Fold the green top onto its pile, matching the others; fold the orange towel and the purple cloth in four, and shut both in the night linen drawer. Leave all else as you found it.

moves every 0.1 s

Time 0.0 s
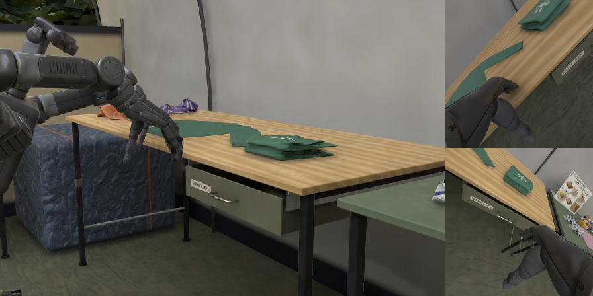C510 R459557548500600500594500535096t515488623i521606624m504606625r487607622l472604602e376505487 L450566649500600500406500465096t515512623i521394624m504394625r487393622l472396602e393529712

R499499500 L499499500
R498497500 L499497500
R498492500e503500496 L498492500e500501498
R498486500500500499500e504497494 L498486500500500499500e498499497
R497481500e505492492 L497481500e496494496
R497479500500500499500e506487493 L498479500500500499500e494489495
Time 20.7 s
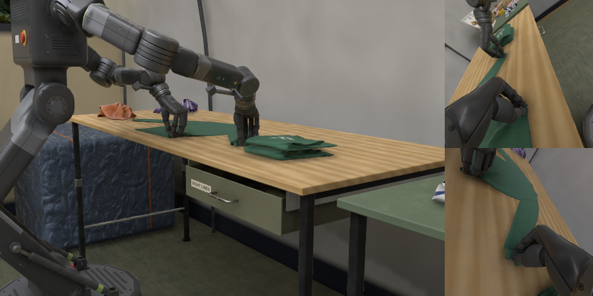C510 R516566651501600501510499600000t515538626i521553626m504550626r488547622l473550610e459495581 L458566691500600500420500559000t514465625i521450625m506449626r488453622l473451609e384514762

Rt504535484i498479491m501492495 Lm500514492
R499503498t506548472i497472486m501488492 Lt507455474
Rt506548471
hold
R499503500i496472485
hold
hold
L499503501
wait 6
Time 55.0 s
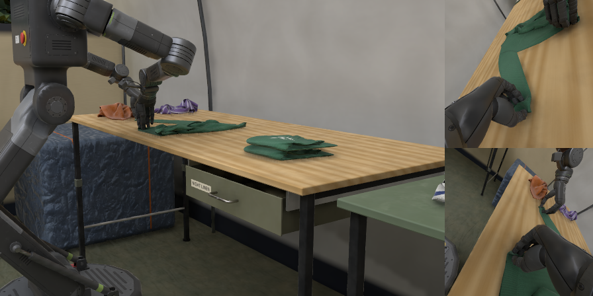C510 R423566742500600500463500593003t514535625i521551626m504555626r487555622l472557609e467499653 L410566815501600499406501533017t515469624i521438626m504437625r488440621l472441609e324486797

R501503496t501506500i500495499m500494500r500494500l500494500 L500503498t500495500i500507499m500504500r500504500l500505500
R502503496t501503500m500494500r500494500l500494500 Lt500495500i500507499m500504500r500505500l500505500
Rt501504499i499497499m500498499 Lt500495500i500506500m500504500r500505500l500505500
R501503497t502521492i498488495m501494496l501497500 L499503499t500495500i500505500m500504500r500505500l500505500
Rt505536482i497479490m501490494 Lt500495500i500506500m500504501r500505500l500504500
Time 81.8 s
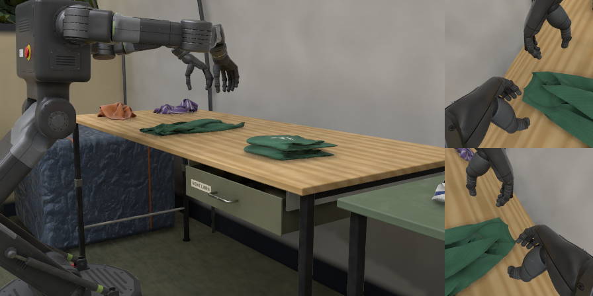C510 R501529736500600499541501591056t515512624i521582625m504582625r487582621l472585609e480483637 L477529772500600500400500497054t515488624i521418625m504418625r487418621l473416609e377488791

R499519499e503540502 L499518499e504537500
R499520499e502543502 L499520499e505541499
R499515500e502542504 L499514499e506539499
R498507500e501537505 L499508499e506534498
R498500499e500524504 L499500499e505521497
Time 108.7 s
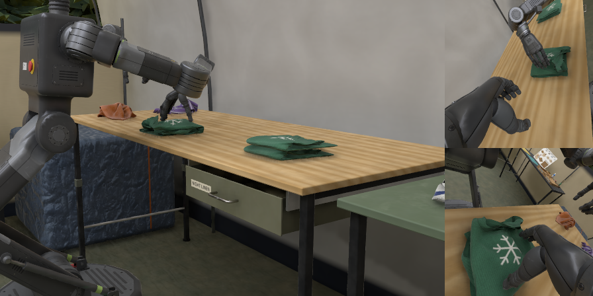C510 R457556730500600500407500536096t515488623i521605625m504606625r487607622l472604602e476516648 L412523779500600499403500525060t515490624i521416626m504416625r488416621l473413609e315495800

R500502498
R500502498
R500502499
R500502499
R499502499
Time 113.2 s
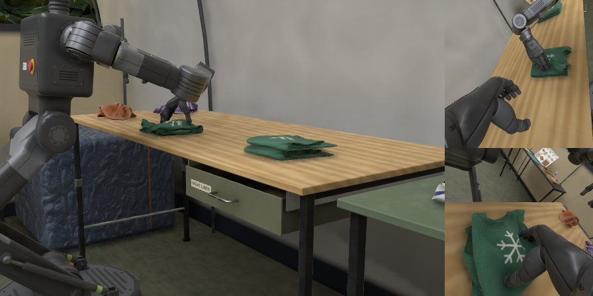C510 R457563730500600500407500537096t515491623i521605625m504606625r487607622l472604602e475520648 L412523779500600499403500525060t515490624i521416626m504416625r488416621l473413609e316495800

hold
hold
Ri500504499
Rm499500499
hold
Rt500501500
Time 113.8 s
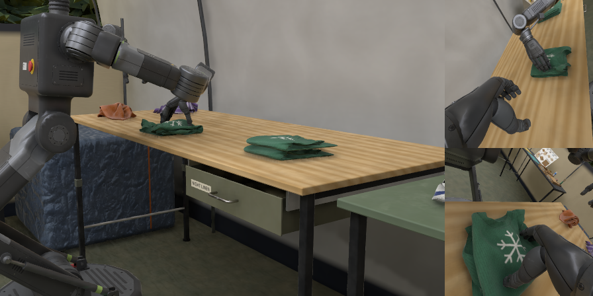C510 R458564730500600500407500536096t516491623i521607624m504606625r487607622l472604602e475520648 L412523779500600499403500525060t515490624i521416626m504416625r488416621l473413609e316495800

hold
R500500498500503500500
R502500498500508500500m500500501
R503500498500511500500i500499500 L500498498
R504500498500511500500i500499501
R503500499500511500500m500499501
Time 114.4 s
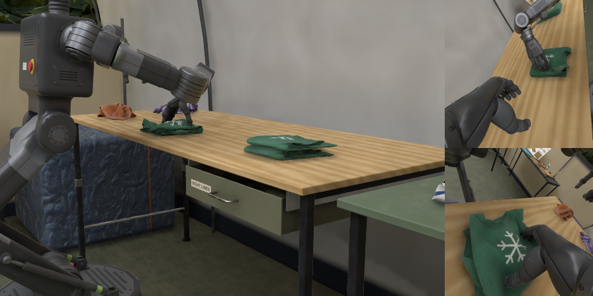C510 R458564729500600500412500548096t515492623i521607623m504607625r487607622l472604602e475521645 L412522779500600499403500525060t515490624i521416626m504416625r488416621l473413609e316495800

R503501498500511500500i500498501
R503501498500511500500m500498500
R503501498500511499500
R504500498500511499500
R504501498500511500500
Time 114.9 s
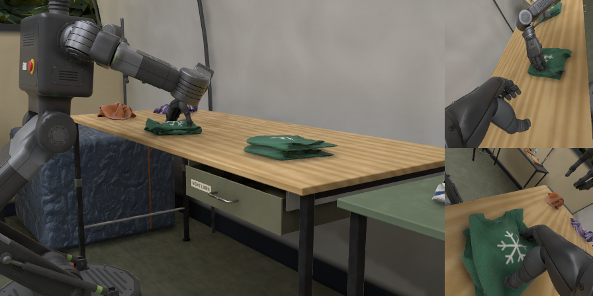C510 R460564729500600500423500564096t515492623i521606624m504606625r487607622l472604602e476521640 L412522779500600499403500525060t515490624i521416626m504416625r488416621l473413609e316495800

R504501499500511500500
R503501498500511500500i500499500
R503500498500511499500r500499500
R503501498500511499500i500499500
R504501498500511500500t501500500
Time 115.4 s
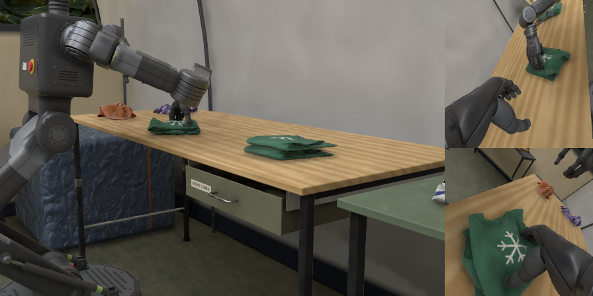C510 R462564729500600500437500577096t515492623i521606624m504606625r488606622l472604602e476522635 L412522779500600499403500525060t515490624i521416626m504416625r488416621l473413609e316496800

R504501498500511500500
R503500498500511500500
R503501498499511500500i500498500
R503501498499508500500t502500501i500497501m499500501
Ri500496501
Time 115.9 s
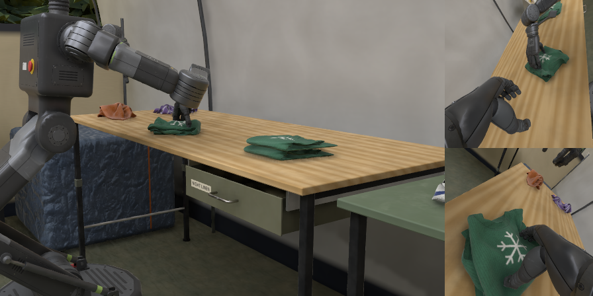C510 R463564729499600500451500587096t515492623i521605624m504606625r488606622l472604602e476523632 L412522779500600499403500525060t515490624i521416626m504416625r488416621l473413609e316495800

Rt502500500i500495501
Ri500494502m499500500r500501500
Ri500494502 L500499499
Ri500494502
Ri500494501
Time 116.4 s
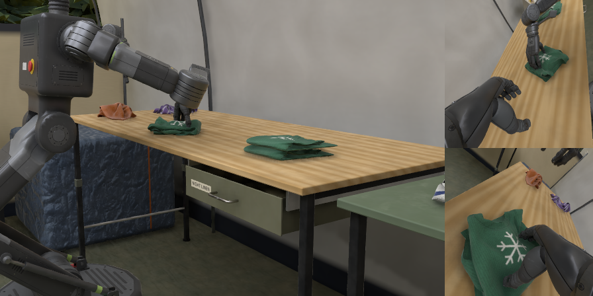C510 R463564729499600500452500588096t516492623i521600626m504606626r488607622l472604602e476523632 L412522779500600499403500525060t515490624i521416626m504416625r488416621l473413609e316495800

Rt500501500i500494501
hold
Rm499501499
hold
Ri500495501
Rt500501500
hold
Ri500495501r500499500
R500501498500501499500t500501501
R501501498500505499500i499494501m499500501
R502502498499510500500
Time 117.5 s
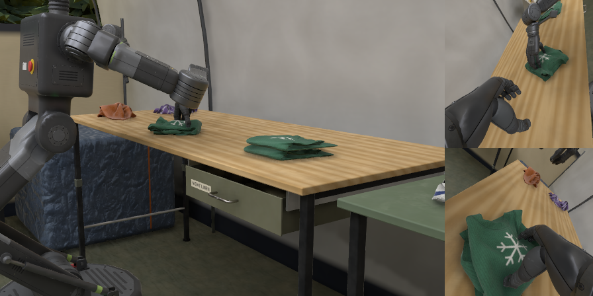C510 R464564729500600501456499590094t515492623i521595626m503606625r488606622l472604602e476523631 L412522779500600499403500525060t515490624i521416626m504416625r488416621l473413609e316495800

R504502498499513500500t500501500r500501500
R504501498499514500500
R504501498500513499500i500497501m500501500
R504501498500513499500t501500500
R504501498499514500500
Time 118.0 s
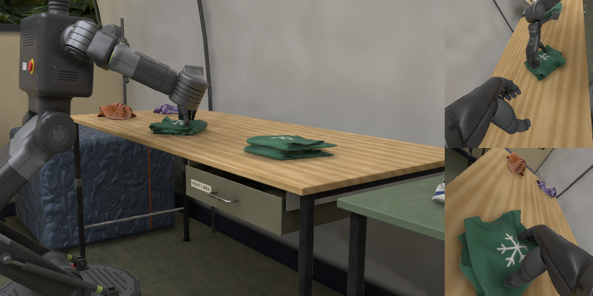C510 R465564729500600501478499598093t515492623i521594627m504606626r488607622l472604602e476524628 L412522779500600499403500525060t515490624i521416626m504416625r488416621l473413609e316495800

R504501498499514500500i500498500
R503502498499513500500t501500500i500499500
R503502498500513500500i499500500
R503501498500514500500m500501499
R504501498499514499500i499500500
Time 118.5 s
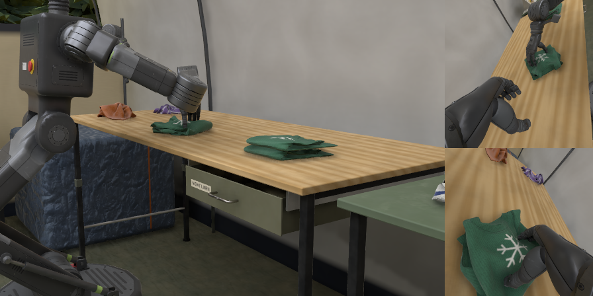C510 R467564728500600501499499600094t515492623i520595627m504607625r488607622l472604602e475525627 L412522779500600499403500525060t515490624i521416626m504416625r488416621l473413609e316495800

R504501498499514499500i500501500
R503501498499513500500
R503501498499513500500
R503501498499513500500t502500500i500501499
R504501498500514500500i500501499m500499501
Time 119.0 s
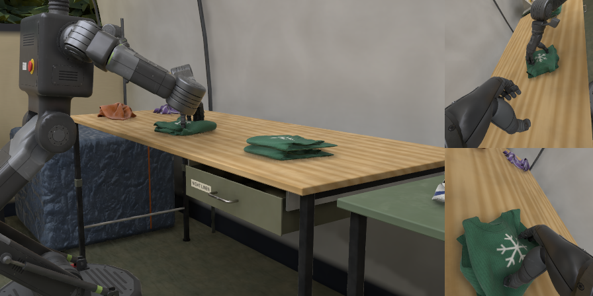C510 R468564728500600500525500597095t516492623i521597626m504607625r488607622l472604602e474527627 L412522779500600499403500525060t515490624i521416626m504416625r488416621l473413609e316495800

R504501498500514500500i500502499
R503501498499514500500
R503501498499514500500m499499500
R503501499499513500500i500499500
R503501498499513500500
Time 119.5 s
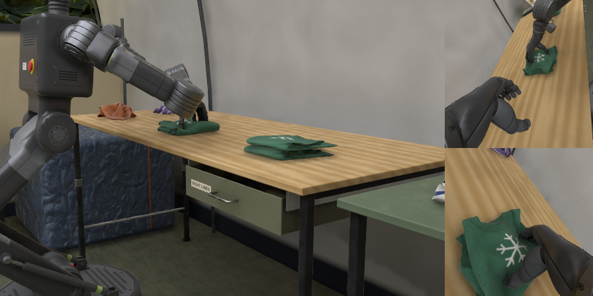C510 R470564728500600500547500588096t516492623i521598626m504607625r488607622l472604602e472530629 L412522779500600499403500525060t515490624i521416626m504416625r488416621l473413609e316495800

R503501498500514500500i500498500
R503501498500514500500t500501500i500497501
R503501498499513500500i500496501
R504501498499513500500i499496501
R504502498499514500500i499497501
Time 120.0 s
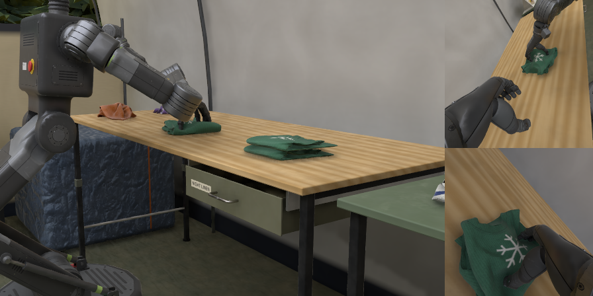C510 R472564728500600501564499577094t516492623i521595626m504606625r488607622l472604602e471532632 L412522779500600499403500525060t515490624i521416626m504416625r488416621l473413609e316495800

R503501498499514500500
R503501498499514500500
R504501498500514500500t501500500
R504501498500514500500i500499500
R504502497499513500500i500501500
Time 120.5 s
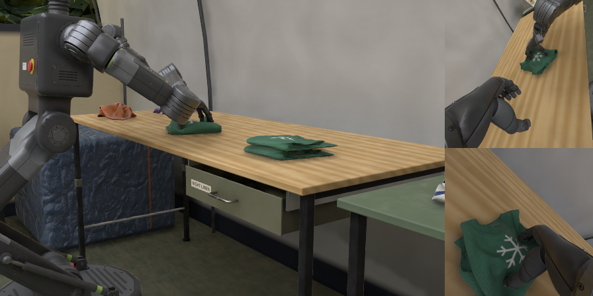C510 R474564727501600501582499558093t516492623i521594627m504606625r488607622l472604602e469534636 L412522779500600499403500525060t515490624i521416626m504416625r488416621l473413609e316496800

R503502498499513501500
R503501498499514501500
R503501498499514501500i500501500m500501501
R503501498499514500500i500501499
R503502498499513500500i500502499
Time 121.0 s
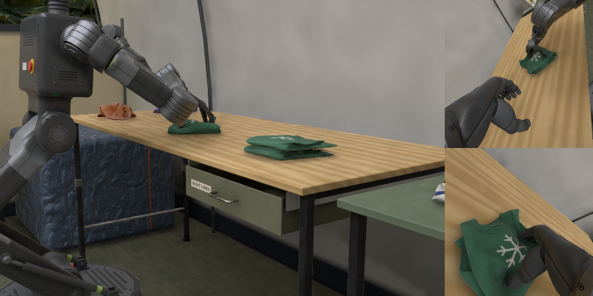C510 R475564727501600500593499537095t516492623i521596626m504607626r488607622l472604602e467536642 L412522779500600499403500525060t515490624i521416626m504416625r488416621l473413609e316495800

R504502498500513500500
R504501497500514501500
R503501497499514501500m499500499
R503501498499514500500i499500500
R503501498499514500500
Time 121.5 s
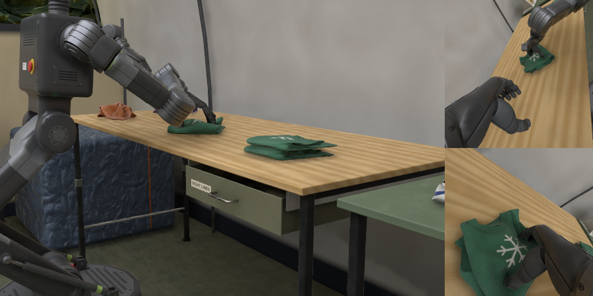C510 R477564727501600500599499514096t516492623i521597626m504607625r488607622l472604602e464538647 L412522779500600499403500525060t515490624i521416626m504416625r488416621l473413609e316496800

R503501498500514501500i499499500m500499500
R503501498500513501500
R503501498500513501500i500499500
R503501498499513500500
R503501498499514500500i500498501
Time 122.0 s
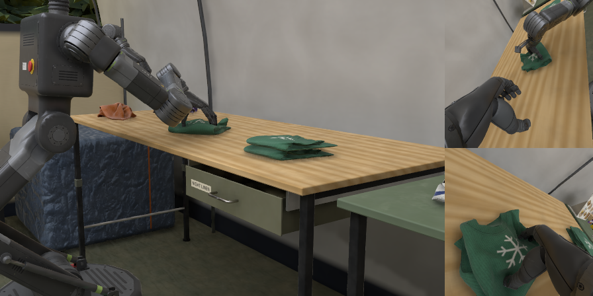C510 R478564727501600500600499491095t516492623i521596626m504606625r488607622l472604602e462539652 L412522779500600499403500525060t515490624i521416626m504416625r488416621l473413609e316496800

R503501498500514501500
R504500497500514501500
R504500497500514501500
R504501497499514501500
R503501497499512501500
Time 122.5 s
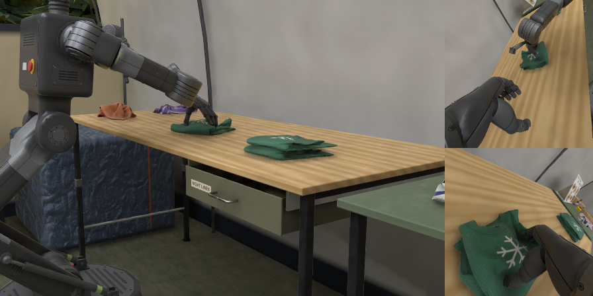C510 R480564726501600500595499468094t516492623i521595627m504606625r488607622l472604602e470524656 L412522779500600499403500525060t515490624i521416626m504416625r488416621l473413609e316496800

R502500497500508501500i500501499
R500500498500503501500
Ri500502499
Rt500500501i500500501
Rt500500501i500499501m499501501e503492501
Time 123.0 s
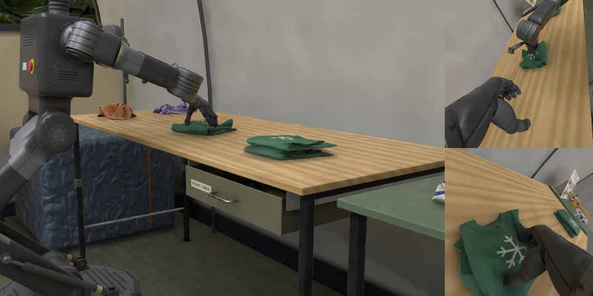C510 R480564726501600500593499464095t516492623i521596627m504606625r488607622l472604602e471520658 L412522779500600499403500525060t515490624i521416626m504416625r488416621l473413609e316496800

Rt500501500i500499500
Ri500501500
hold
Ri500501500
Rm499500499
Ri500502499
Ri500503499
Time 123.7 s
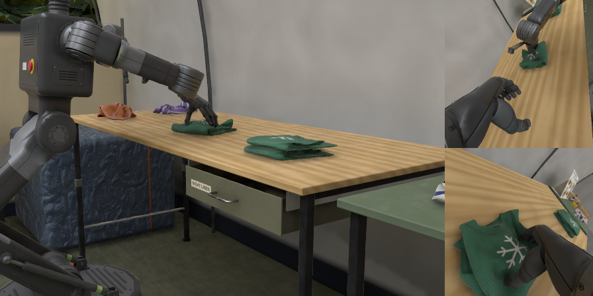C510 R481564726501600500593499464095t515492623i521597626m503607625r488607622l472604602e472518658 L412522779500600499403500525060t515490624i521416626m504416625r488416621l473413609e316495800

hold
hold
R500492499500499501500t501501501e503493500
R499486498500498501500m500500501e506487499
R499481498500497500500t501499500e507483499
R499481499500497500500t499496500i500505499m501499500e506483499
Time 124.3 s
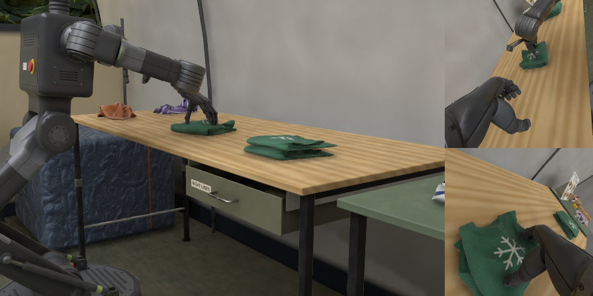C510 R480560726500600500594500466095t516493623i521599626m503607626r488607622l472604602e474514658 L412523779500600499403500525060t515490624i521416626m504416625r488416621l473413609e316496800

R499480499500497501500t499495500i500506499e506482500
R499480499500497501500i500505499e505483499
R499480499500497500500e505484499
R499481499501497500500e504484499
R499488498
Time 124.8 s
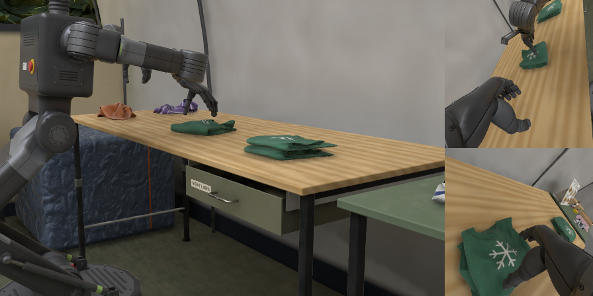C510 R480551726500600500596500471096t515488623i521605624m504606625r488607622l472604602e477505657 L412522779500600499403500525060t515490624i521416626m504416625r488416621l473413609e316495800

hold
hold
hold
hold
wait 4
R499496492500493500500t500509501i500495501m500494500r500494500l500496502e506490490 L505500492501499499500t500505500i500495500m500494500r500494500l500495499
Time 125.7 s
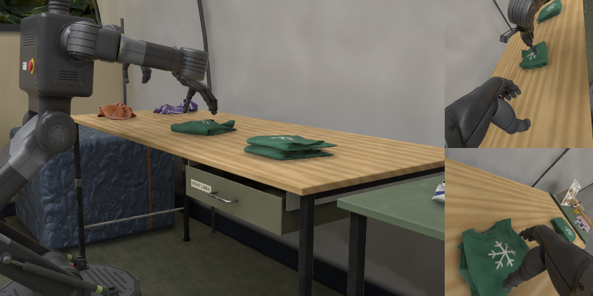C510 R480549726500600500596500472096t515488623i521605624m504606625r488607622l472604602e477504657 L412522779500600499403500525060t515490624i521416626m504416625r488416621l473413609e316495800

R500492487500485499500i500490501m500489500r500488500l500492504e511480479 L511501485501497499500t500510500i500490500m500490500r500489500l500491498
R501490483500482499500t500508501i500493501m500495500l500492504e512475473 L515502481500497499500m500491500r500491500
R501490484501482499500t500504500i500496500m500495500e510475472 L515502481500497499500
R500490484501482499500t500505501i500499500m500499500e508481471 L514502482500496499500
R499490485501482499500t500512501i500495501m500496500 L514502483500496499500
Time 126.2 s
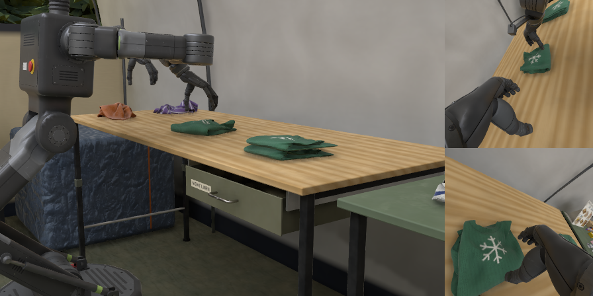C510 R480545718502600501600498504080t515501625i521595626m504596625r488596622l472596607e482494644 L420524771502600500402502519080t515500624i521406626m504406625r488405621l473406607e324499801

R499491485500482499500t500502500i501500500m500499500 L514502483500497499500
R500491485500482499500t500507500i500497500m500498500 L514502482500497498500
R501491485501482499500t500494499i500501499m500499500l501499501 L514502482500496498500
R500490485501482499500 L514502482500496499500
R500490484501482499500l501500500 L514502482501497499500
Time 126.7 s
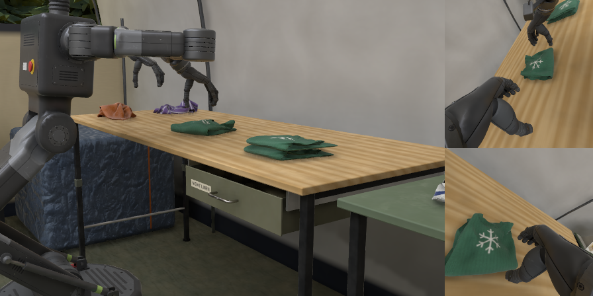C510 R480540711503600503593496536078t515501624i521594625m504594625r488596622l473595607e484491627 L427526762504600500401504512080t515500624i521406626m504406625r488405621l473406607e335503802

R500490484501483499500l500501500 L514502482501497499500
R500491485501482499500m500501500 L514503482500496499500
R500491485500482499500 L514503483500496499500
R500491485500482499500 L514502483500497498500
R500490485501482499500 L514502483500497498500
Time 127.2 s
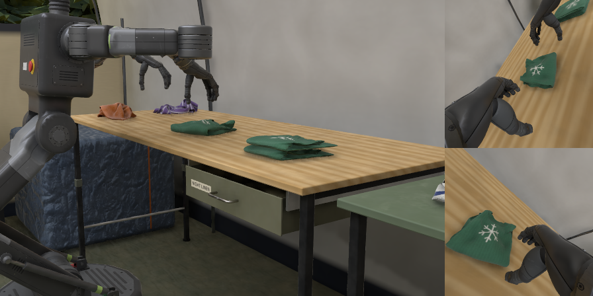C510 R481536703504600504577494564080t515500624i521594625m504595625r488596622l473595607e482489610 L435528754506600500400506506080t515500624i521406626m504406625r488405621l473406607e348507801

R500490485501482499500 L514502483500497499500
R500491485501482499500 L514502483500496499500
R500491485500482500500 L513502482500496499500
R500491485500482500500 L513502483500496499500
R500491486501482499500 L513503483500497499500
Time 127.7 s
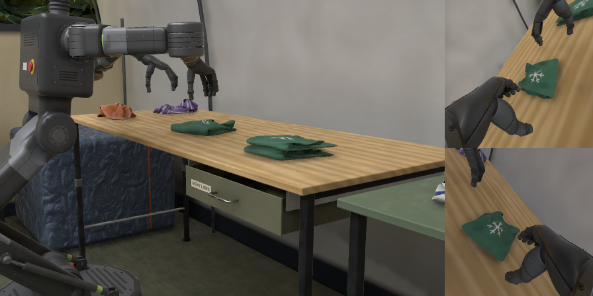C510 R481531696503600507552493585080t515500624i521594625m504595625r488596622l473595607e476488594 L443529745507600500400507500080t515500624i521406626m504406625r488405621l473406607e361510798

R499491486501483499500 L513502485500497498500
R499494491500490499500 L507501490
R499497497500496500500
R498499501500499500500
hold
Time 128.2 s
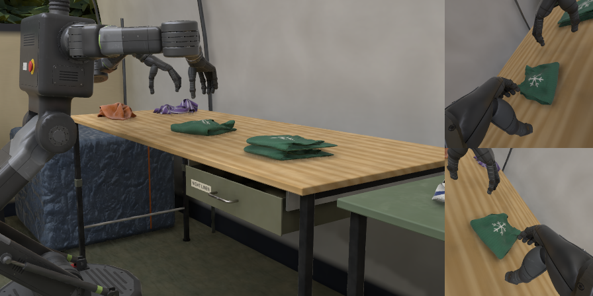C510 R481530693503600508541492591080t515500624i521594625m504595625r488596622l473595607e473487588 L446530742509600501400509497080t515500624i521406626m504406625r488405621l473406607e367512796

L499499500
R499499499
R499500500t500504500i500497500m500497500r500497500l500497501 L500500499500499500500t500497500i500502500m500503500r500503500l500503501
R500507504501498499500t500506500i500494500m500495500r500495500l500495502 L504507495500496499500t500495500i500504500m500505500r500505500l500504502
R500515509502497499500i500494500m500495500r500495500 L508515489500494498500t500495500i500504500m500505500r500505500e512508492
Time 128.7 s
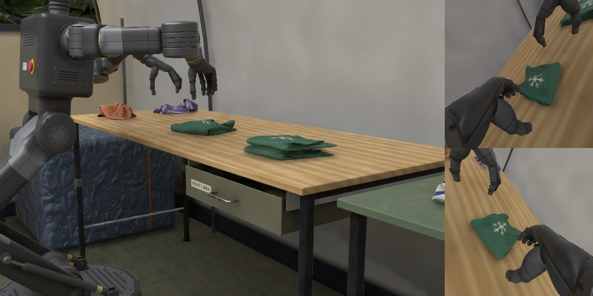C510 R481532694504600509539491592072t515504624i521590625m504591625r488592621l473590609e473488588 L447532740510600501401510494073t515497624i521409626m504409625r488409621l473410609e368513795

R501520511502496499500t500502500i500499500m500499500r500495500 L510520486501492498500t500496500i500504500m500504500r500504500
R501520511502495499500t500508500i500496500m500498500 L511519486501491497500t500497500i500501500m500501500
R501519511503495499500t500501500i500499500m500498500 L511519486500491497500t500488500i500505500m500503500
R501519511503496499500t500505500i500496500 L511519486500492497500t500498500i500501500m500501500
R500519511502496499500t500497500i500501500e504505508 L511519486500492497500t500502500i500501500
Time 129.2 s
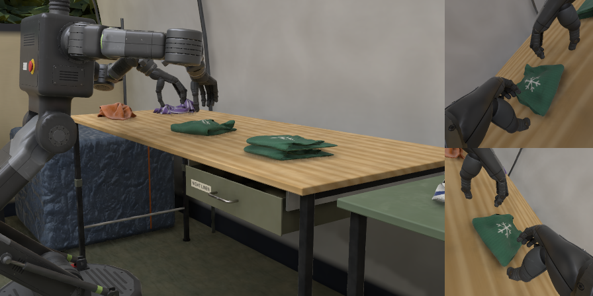C510 R482543700504599513532486594063t515509624i521586625m504588625r488588621l473589609e475493592 L454543733514599503403514479061t515489624i521413626m504413625r488412621l473410609e377520788

R501520511502496499500i500501500m500499500 L511520486501491498500
R501519512503495498500 L511519487501491498500t500503500
R501519511503496499500 L510519487500492498500
R500516507502497499500 L506516492500495498500
R499513503 L501514498
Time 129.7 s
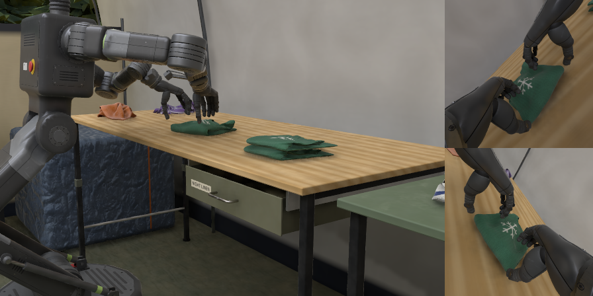C510 R483552705504598517525483595066t515506624i521587625m504587625r488588621l473589609e477496596 L459552727516599506407517468066t515493624i521413626m504413625r488412621l473410609e383528780

R498511500 L499512501
R498511500 L498512501
R499512500 L499512500e496502500
R499512500 L499512500
R499512500 L499512500
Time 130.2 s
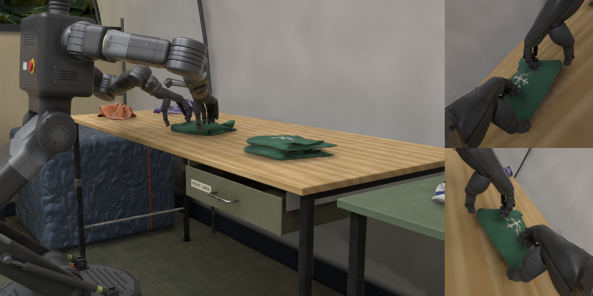C510 R483559705504598517525482595066t515506624i521587625m504587625r488588621l473589609e476499596 L459559727516598506407517468066t515493624i521413626m504413625r488412621l473410609e381530779

R499512500 L498512500
R499506500 L499506501
hold
L499499500
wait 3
R499499501
R499499502 L498498501
